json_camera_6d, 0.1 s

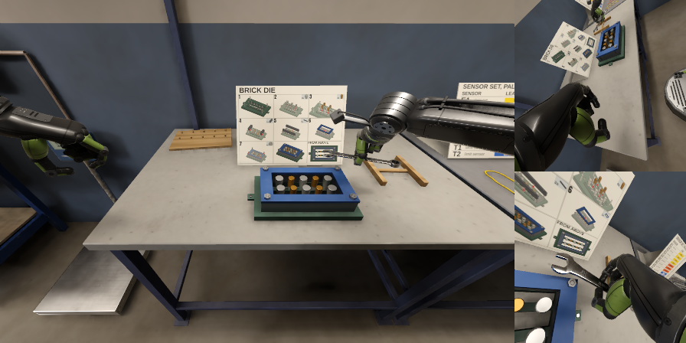R 309 -34 566, 5 76 64, 40 -61 69, 5, tips 18 33 106, 18 60 108, 7 45 62, -10 43 56, -22 42 51. L -360 1 380, 0 78 62, -86 31 -40, 13, tips 17 -27 106, 18 -67 107, 7 -44 74, -10 -40 66, -21 -39 59. Base. Camera 437, 0 -78 -62
{"right": {"position": [0.309, -0.034, 0.566], "rotation": [-0.916, -0.219, 0.336, 0.397, -0.609, 0.687], "gripper": 0.005, "thumb": [0.018, 0.033, 0.106], "index": [0.018, 0.060, 0.108], "middle": [0.007, 0.045, 0.062], "ring": [-0.010, 0.043, 0.056], "little": [-0.022, 0.042, 0.051]}, "left": {"position": [-0.360, 0.001, 0.380], "rotation": [0.505, 0.537, -0.675, -0.863, 0.315, -0.395], "gripper": 0.013, "thumb": [0.017, -0.027, 0.106], "index": [0.018, -0.067, 0.107], "middle": [0.007, -0.044, 0.074], "ring": [-0.010, -0.040, 0.066], "little": [-0.021, -0.039, 0.059]}, "base": [0.000, 0.000, 0.000]}

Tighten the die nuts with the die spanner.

{"right": {"position": [0.340, -0.038, 0.573], "rotation": [-0.968, -0.124, 0.216, 0.245, -0.640, 0.728], "gripper": 0.000, "thumb": [0.018, 0.039, 0.103], "index": [0.020, 0.050, 0.102], "middle": [0.007, 0.044, 0.063], "ring": [-0.010, 0.042, 0.056], "little": [-0.022, 0.042, 0.051]}, "left": {"position": [-0.360, 0.001, 0.380], "rotation": [0.505, 0.536, -0.676, -0.863, 0.315, -0.395], "gripper": 0.014, "thumb": [0.017, -0.027, 0.106], "index": [0.018, -0.067, 0.107], "middle": [0.007, -0.044, 0.074], "ring": [-0.010, -0.040, 0.066], "little": [-0.021, -0.039, 0.059]}, "base": [0.000, 0.000, 0.000]}
